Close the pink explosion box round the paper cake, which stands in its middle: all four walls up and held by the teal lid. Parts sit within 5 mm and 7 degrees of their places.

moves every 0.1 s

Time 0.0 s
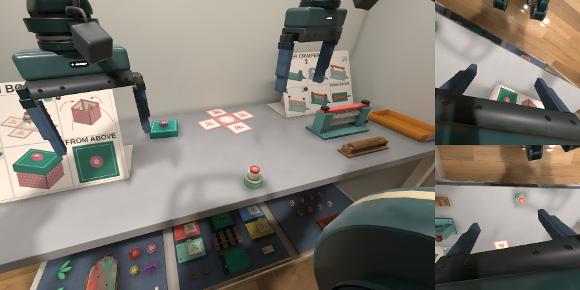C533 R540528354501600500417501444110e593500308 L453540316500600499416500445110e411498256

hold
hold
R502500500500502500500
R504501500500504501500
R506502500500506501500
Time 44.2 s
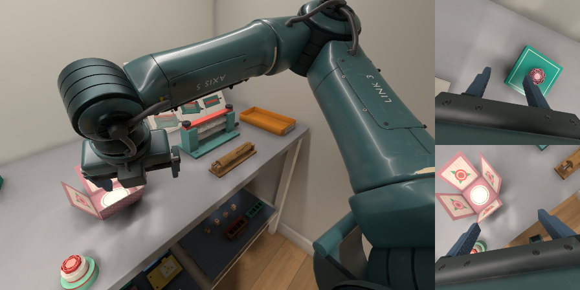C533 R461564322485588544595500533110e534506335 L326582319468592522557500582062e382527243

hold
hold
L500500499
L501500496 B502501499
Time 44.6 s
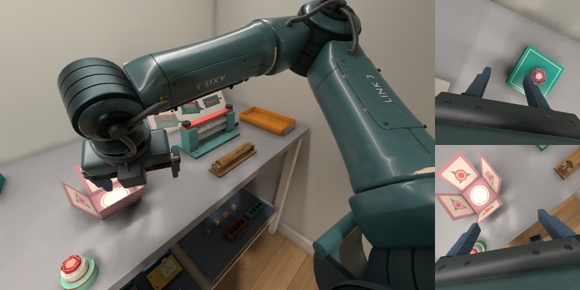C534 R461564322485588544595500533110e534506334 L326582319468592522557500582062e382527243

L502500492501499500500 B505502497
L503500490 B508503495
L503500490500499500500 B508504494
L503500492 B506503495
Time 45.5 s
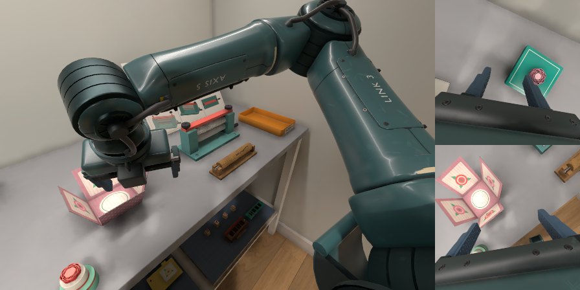C533 R461564322485588544595500533110e534506335 L328582314468592522556500583062e379524236

hold
L503500505
L507501511
L512502517
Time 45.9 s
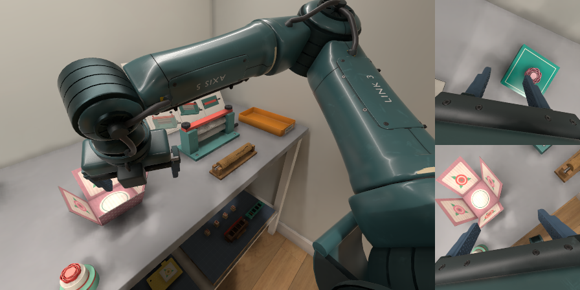C533 R461564322485588544595500533110e534506335 L329582316468592522556500583062e380524238

L515502522
L516502524
L515504523
L509512519
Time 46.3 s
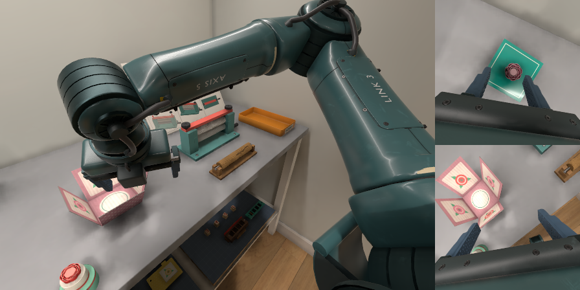C533 R461564322485588544595500533110e534506334 L336584327468592522556500583062e385526247

L503518515
L498519509
L497514505
L498508502
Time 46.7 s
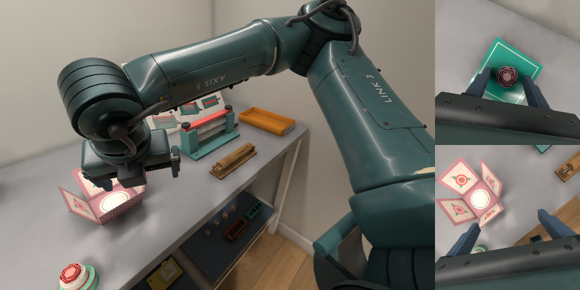C533 R461564322485588544595500533110e534506335 L335591331468592522556500583062e388533253

hold
hold
L499500499500500500495
hold
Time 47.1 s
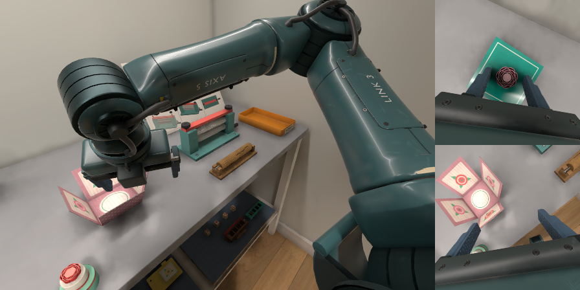C533 R461564322485588544595500533110e534506334 L335591331468592522556500583057e388533253

L500500500
hold
L500500500500500500467
L500500500
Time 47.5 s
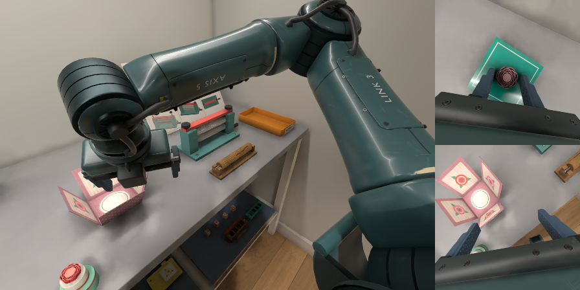C533 R461564322485588544595500533110e534506335 L335591331468592522556500583044e388533253

hold
hold
hold
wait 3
R486510478497486497460 L501486500
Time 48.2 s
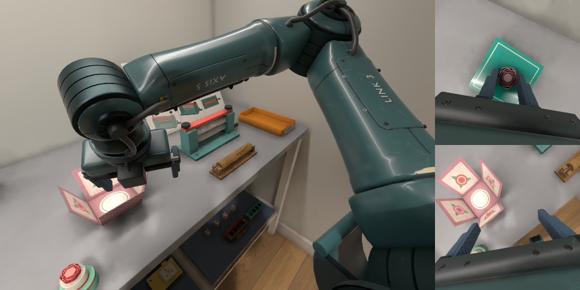C533 R461564322485588544595500533110e534506335 L335591331468592522556500583035e388533253

R472519456494473494460 L502473498
R471520454494472495460 L509470490499504500500
R476517462495476497464 L519474482499507499500
R478515464496477498500 L524476477499509499500
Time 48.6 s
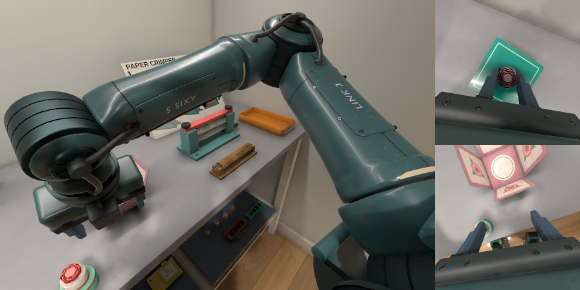C534 R450572304477593530575497566080e520511334 L340580327469592523560500580035e385524245

R475516460496475498500 L530479470499512499500
R471519456496472499500e468513492 L537481464498514498500e486475450
R479514467497479500500 L542482460498516498500e489479448
R492506486499491501500 L545483458498517498500e491486448
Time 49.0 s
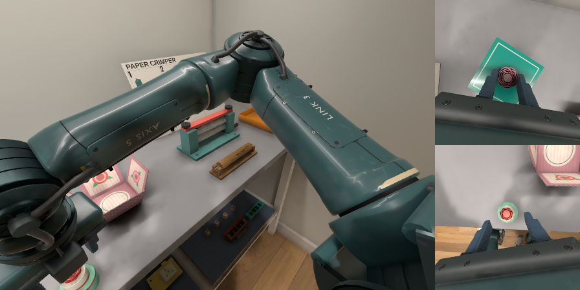C533 R439579288472595516547499588062e508516330 L356571313475593527575501566035e379513224

L546483457499517499500e492493449
L546482457499518499500e495496451
L546482456499518499500
L546483456500517499500
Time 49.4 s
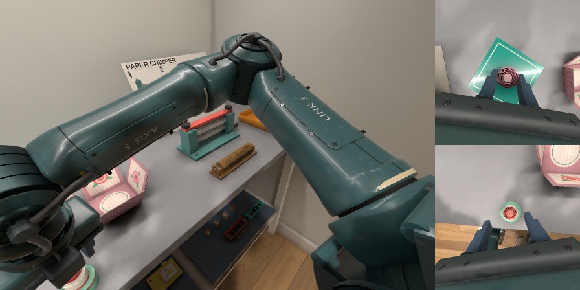C533 R439580287470594515545500589062e508516331 L376563294484593533590500544035e377511202

L546483457501517499500
L546483457501518500500
L539485463500515500500e503507470
L529489472500511500500
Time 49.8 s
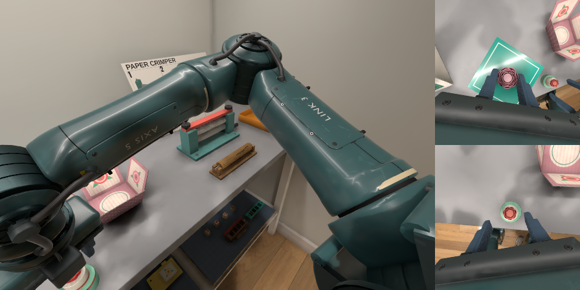C533 R439580287470594515545500589062e508516331 L395556277492592538598500521035e377516186

L517494484500507500500
L507498494
hold
hold
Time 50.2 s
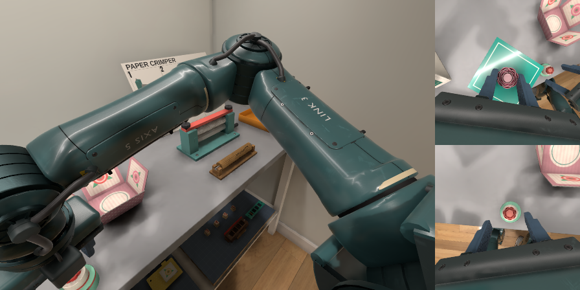C533 R439580287470594515546500589062e508516331 L400554272494592538599500514035e377517182

R498510503
R496520506
R495524506
R495522506500500499500
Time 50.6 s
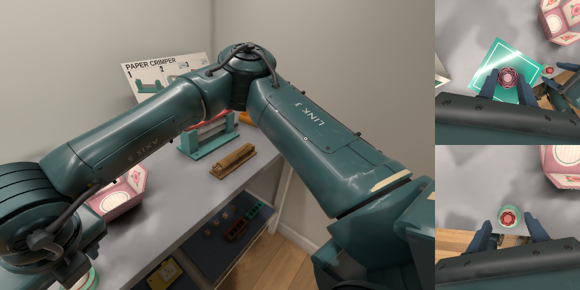C534 R437587289471594515546500589062e507520331 L400554272494592538599500515035e377517182

R497514503
R499505501500500500500
R500500500
R500499500500500500495
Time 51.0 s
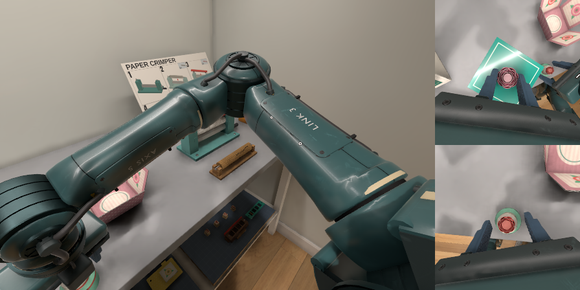C533 R437590290471595515546500589062e506522332 L400554272494592538599500515035e377517183

hold
R500500500
hold
R500500500500500500471
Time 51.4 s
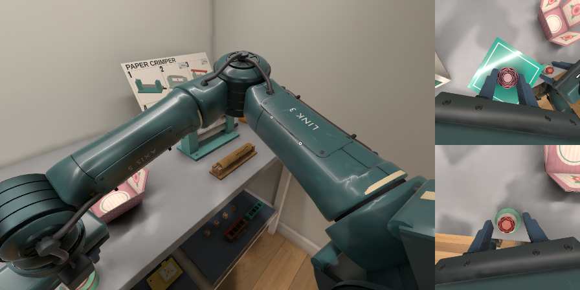C533 R437590290471595515546500589057e506522332 L400554272494592538599500515035e377517183

hold
hold
hold
hold
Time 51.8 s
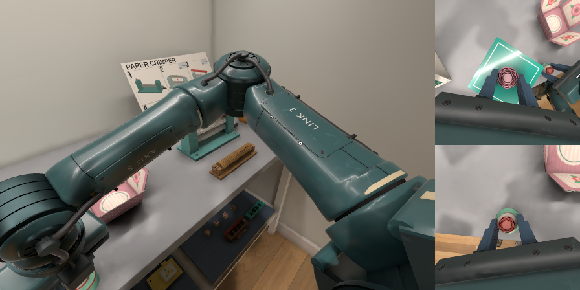C533 R437590290471595515546500589035e506522332 L400554272494592538599500515035e377517183

hold
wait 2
R500487500 L496501512500503499500
R500471502 L492502527499507497500
R498457511500497500500 L489504542499511496500
